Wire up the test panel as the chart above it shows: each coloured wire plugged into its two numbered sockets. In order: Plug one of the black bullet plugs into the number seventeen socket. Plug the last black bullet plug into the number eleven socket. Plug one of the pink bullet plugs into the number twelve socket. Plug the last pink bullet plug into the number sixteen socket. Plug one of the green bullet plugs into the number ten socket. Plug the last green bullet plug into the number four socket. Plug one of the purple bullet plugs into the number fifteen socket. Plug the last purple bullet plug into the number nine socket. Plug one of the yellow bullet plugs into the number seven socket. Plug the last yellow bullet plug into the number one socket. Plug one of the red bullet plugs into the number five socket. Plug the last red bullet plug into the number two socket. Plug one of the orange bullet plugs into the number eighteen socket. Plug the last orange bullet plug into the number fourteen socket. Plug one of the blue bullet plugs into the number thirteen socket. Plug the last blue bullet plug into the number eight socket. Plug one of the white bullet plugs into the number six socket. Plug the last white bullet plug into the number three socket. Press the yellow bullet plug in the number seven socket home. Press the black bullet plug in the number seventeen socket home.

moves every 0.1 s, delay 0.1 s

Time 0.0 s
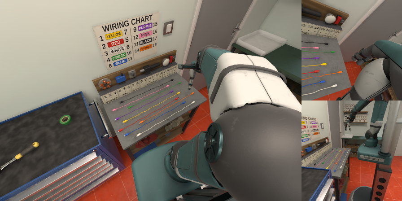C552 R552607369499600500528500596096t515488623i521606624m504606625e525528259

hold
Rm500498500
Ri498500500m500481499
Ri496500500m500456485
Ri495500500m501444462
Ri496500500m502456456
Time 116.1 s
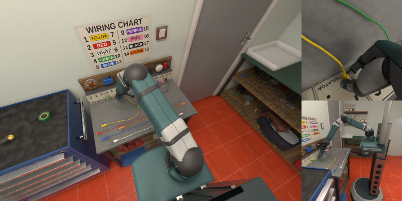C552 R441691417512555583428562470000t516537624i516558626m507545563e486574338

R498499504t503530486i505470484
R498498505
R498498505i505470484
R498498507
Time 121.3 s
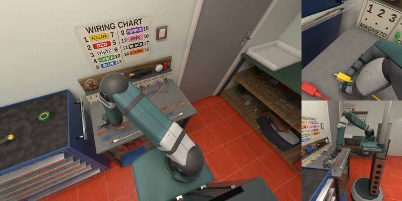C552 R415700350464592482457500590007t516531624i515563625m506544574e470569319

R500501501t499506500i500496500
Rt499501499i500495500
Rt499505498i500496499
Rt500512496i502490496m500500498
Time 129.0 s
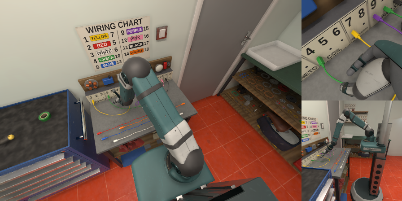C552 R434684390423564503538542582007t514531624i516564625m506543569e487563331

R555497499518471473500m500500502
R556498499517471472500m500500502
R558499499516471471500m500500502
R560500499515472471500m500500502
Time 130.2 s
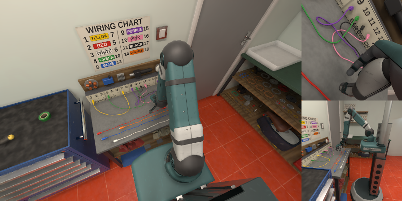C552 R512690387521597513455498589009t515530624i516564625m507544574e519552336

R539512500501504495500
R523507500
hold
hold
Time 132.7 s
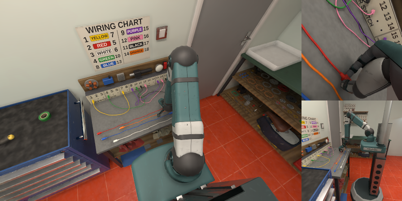C552 R526700387528595512459500591001t516535623i517558625m507544566e527561344

R500499500t501505499i500496499
R500493500t501506499m500501498
R499484500499499499500i501495499
R490474500498493497500i501494498
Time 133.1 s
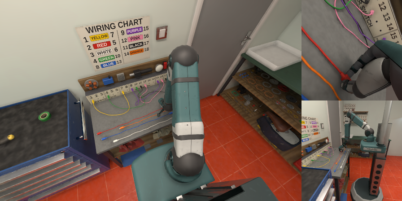C552 R526698387528595512459500591001t516536624i516559625m507545563e527560343

R478467500496486494500
R464464501493477490500
R453464502491470486500t501507498i501493498
R446465503491466485500t501509497i501491497
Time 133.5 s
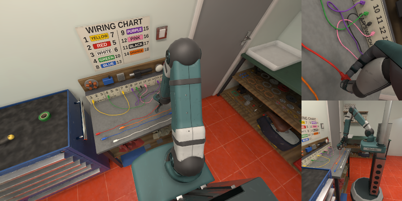C552 R516685387535593513439512578001t516536624i516558625m507545563e523549333

R442469502492465486500t501511496i501489496
R439476502493466487500t501513496i502488496
R435484502494468488500t501514495i502486495
R433492503495470490500t502516494i503484494
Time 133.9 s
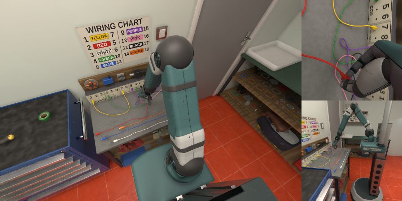C552 R493673389545586524414534539000t516536623i516558625m507545563e514543323

R433499503496472491500
R434505503496475493500
R435510503497478494500
R435514504498480495500
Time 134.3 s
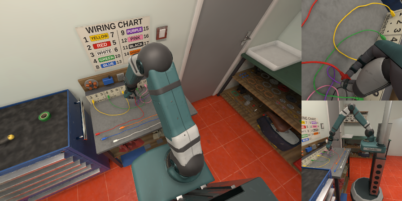C552 R467673391544582536411546502000t516537623i516558625m507545563e501548324

R436516505498481495500
R438517506499482496500
R440519508499483496500
R447522511499487497500
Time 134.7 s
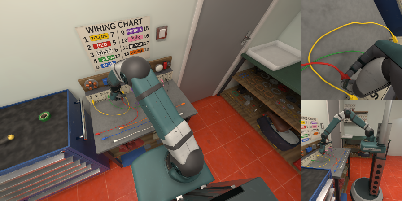C552 R441679395539581545418552477000t516537623i517558625m507545563e487561329

R456524515499490498500
R471523518500495499500
R485520518
R494512511
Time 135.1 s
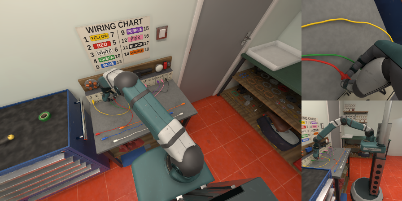C552 R425689402537580548423555467000t516537623i517558625m507545563e476583335

R499505504
R500500501t502512496i502486495
Rt501507498i501492497
Rt501505499i500494498
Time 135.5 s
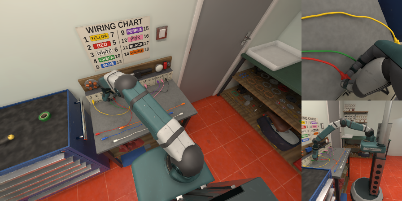C552 R424691404537580548423555468000t516537623i517558625m507545563e475585336

hold
R498500505
R496500510501500501500t501507498
R496500511
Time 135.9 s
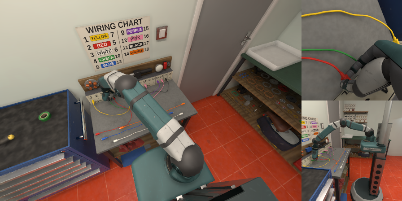C552 R423691405536580548423555468001t516536624i516558625m507545563e475585336

R497500509500500500500
R498499507
R498500505
R498500504
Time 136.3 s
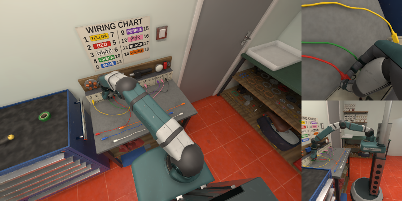C552 R422691408537579548423555468001t516536624i516558625m507545563e475590337

R499500503501499501500
R500500502505497503500
R501500501508494505500t500509497i501492498
R502500500510492506500t500511496i502490497
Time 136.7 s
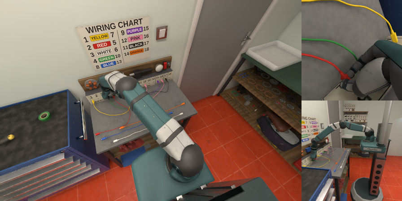C552 R422691409533578553422554468001t517536624i516558625m507545563e475589337

R502500500511492506500t500512496i502488496
R501500500511492506500t500513495i502486495
R501500499511492505500t500515495i502484494
R501500500512492505500t500515494
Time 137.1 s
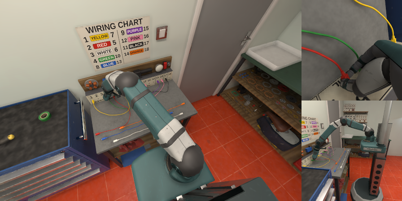C552 R422691409519570569422553468000t517537623i516559625m507545563e477580335

R501500500511493504500
R501499501507495503500
R500500501503498501500
R500500501
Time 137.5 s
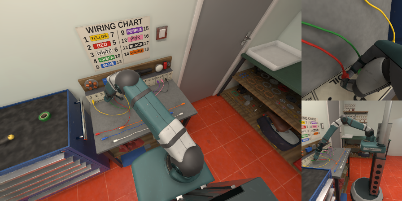C552 R422691409512563577422554468000t517537623i516559625m507545563e478578334

hold
Rt500518493i504480492
R500499503t501526488i505472486
R500498504t501527487i505471485
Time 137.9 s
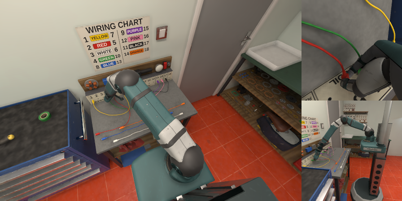C552 R422691409512563577422554468000t517537623i519558625m507545563e478578334

R500498505t502528487i503471485
R499498506
R499499508
R498498511
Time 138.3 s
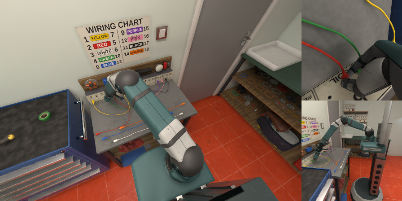C552 R422690410512563577422554468000t516538623i517558625m507545563e478578334

R497498513
R496498515501500501500
R497498512
R498498511
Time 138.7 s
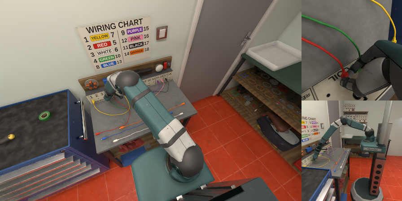C552 R421690412512563577423555468000t519538623i517559625m507545563e478580335

hold
hold
R500499506501500501500t500520491i504477490
R500500502t500507498i501492498
R500500501t500499500i501501500
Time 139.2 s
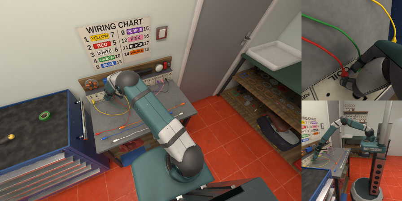C552 R421690412512563577423555468000t519539623i516559625m507545563e478580335

R500498499t500497500i501503500
R500490492500499500500t500497500
R500482483500500501500
R499480471495509507500
